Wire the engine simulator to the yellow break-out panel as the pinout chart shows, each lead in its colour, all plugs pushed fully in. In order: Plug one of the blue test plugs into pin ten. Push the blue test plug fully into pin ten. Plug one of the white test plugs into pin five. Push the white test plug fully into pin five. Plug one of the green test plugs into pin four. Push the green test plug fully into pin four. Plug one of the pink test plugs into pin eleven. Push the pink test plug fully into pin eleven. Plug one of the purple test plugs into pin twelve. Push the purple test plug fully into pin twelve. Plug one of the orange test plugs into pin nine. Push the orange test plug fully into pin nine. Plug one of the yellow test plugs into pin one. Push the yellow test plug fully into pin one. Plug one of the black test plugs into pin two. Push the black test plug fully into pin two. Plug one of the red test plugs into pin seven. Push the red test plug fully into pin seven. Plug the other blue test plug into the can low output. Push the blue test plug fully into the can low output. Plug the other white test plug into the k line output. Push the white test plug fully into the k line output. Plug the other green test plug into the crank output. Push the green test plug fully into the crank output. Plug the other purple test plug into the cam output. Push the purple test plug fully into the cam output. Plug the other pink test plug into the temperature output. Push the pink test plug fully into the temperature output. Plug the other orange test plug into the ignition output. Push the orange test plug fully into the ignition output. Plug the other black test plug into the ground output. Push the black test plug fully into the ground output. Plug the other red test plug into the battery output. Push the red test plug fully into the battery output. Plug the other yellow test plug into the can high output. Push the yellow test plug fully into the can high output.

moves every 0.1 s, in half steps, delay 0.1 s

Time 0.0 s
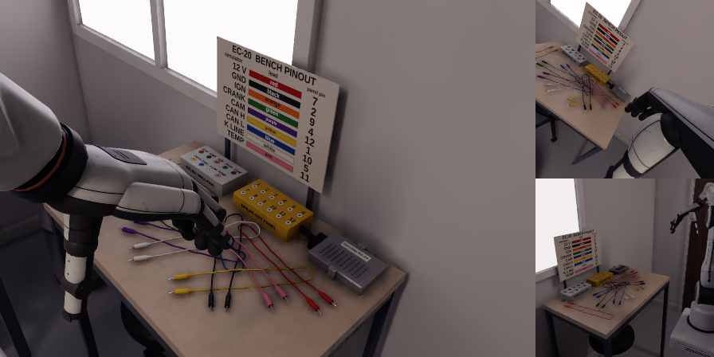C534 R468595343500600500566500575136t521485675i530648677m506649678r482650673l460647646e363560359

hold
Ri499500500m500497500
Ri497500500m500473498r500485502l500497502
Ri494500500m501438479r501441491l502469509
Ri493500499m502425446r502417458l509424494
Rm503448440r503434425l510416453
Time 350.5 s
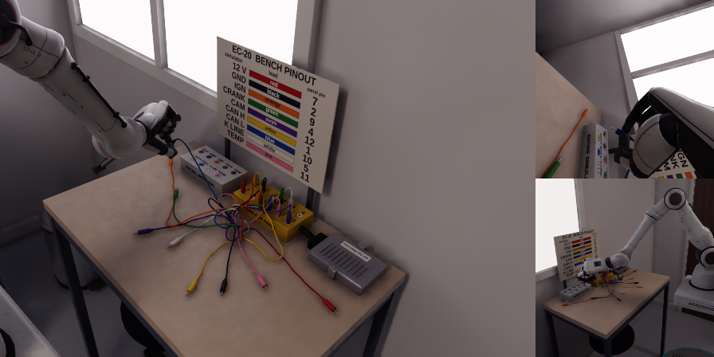C534 R446656518554566552458468585000t525554654i526578656m509564588r486561579l469560572e410542394

R534502516506466456500
R534504516506468456500
R536508519507470460500
R540512527505472464500
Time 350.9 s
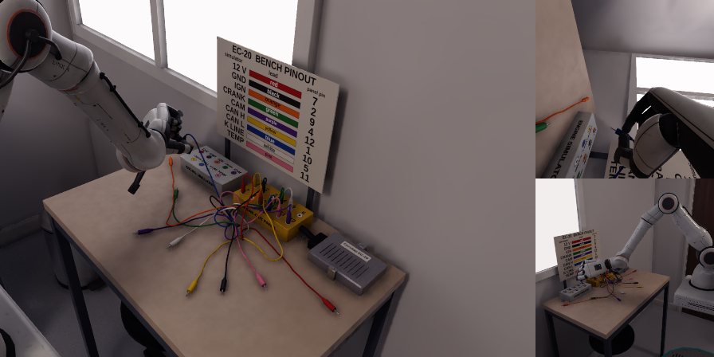C534 R453656523558544569430484569000t525554654i526578656m509564588r486561579l469560572e418549399

R538518529505478471500
R532518526504486479500t503525486i505476485
R522516518502492487500
R512512510501496496500
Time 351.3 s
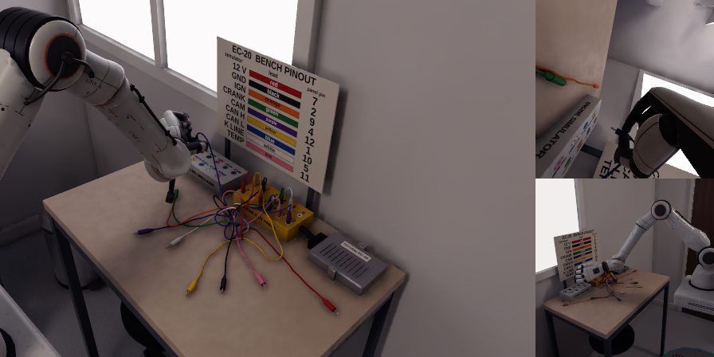C534 R460659530555531577419497559000t525554654i526578656m509564588r486561579l469560572e423555403

R507506503t502523487i504478486
Rt502519490i504482490m500500499r499501499l500500499
Rt501515493i502486493m500501498r499501498l500501498
R500498498t501512494i502488494m500501499l500501499
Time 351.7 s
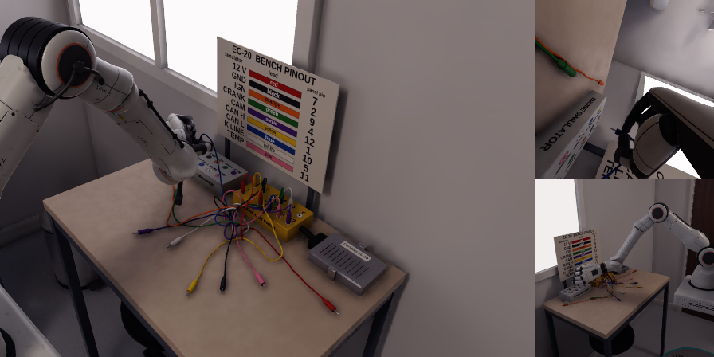C534 R462661531554530579418498557000t525553654i526578656m509564588r485562579l468560571e425558405

Rt501513494l501500500
R500500498m500499501r500500501l501499501
R499506496501500496500
R499514496500500492500
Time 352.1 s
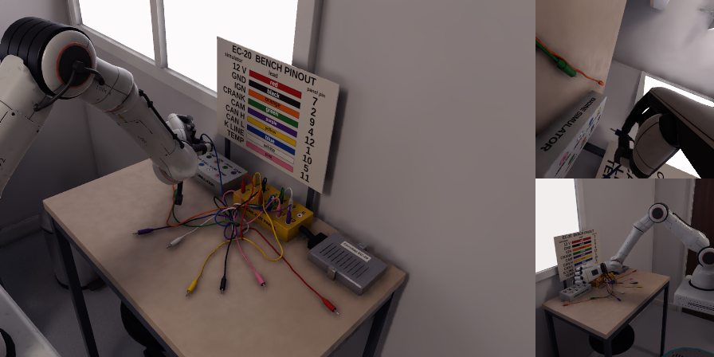C534 R462662532554530579418498557000t525553655i526577657m509564587r485562579l468560571e425559405

R497526494502500489500
R499532494502500489500
R499532496503500493500t502514493i503487493m500500501l501500501
R502526498t501513494i502488494
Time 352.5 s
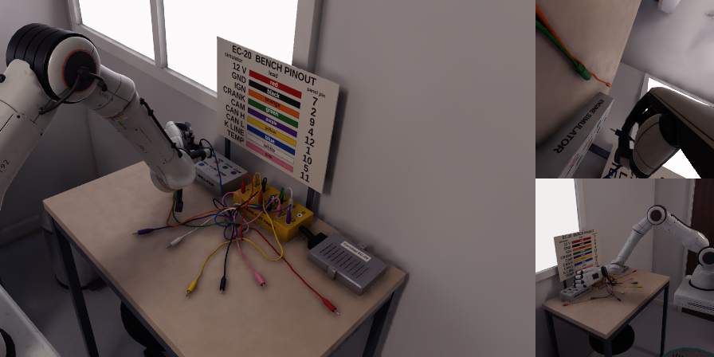C534 R462668531556525579418503557000t525553655i526578657m509564588r485562579l468560571e426563409

R499516496
R501508496
R500504498
R500506498
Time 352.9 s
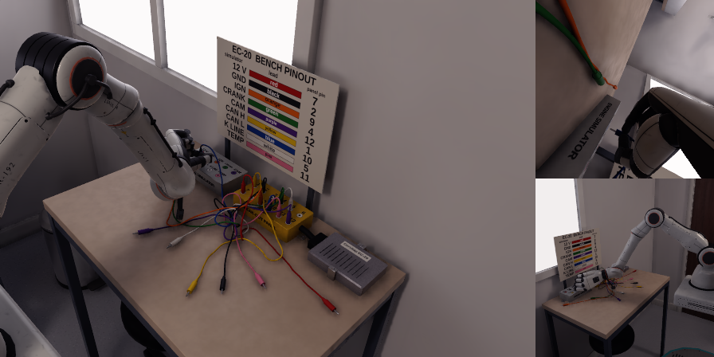C534 R462671531556524579418503557000t524553655i526578657m509564589r485562579l468560572e427565410

R500506498
R502506498
R502506498
R502506498
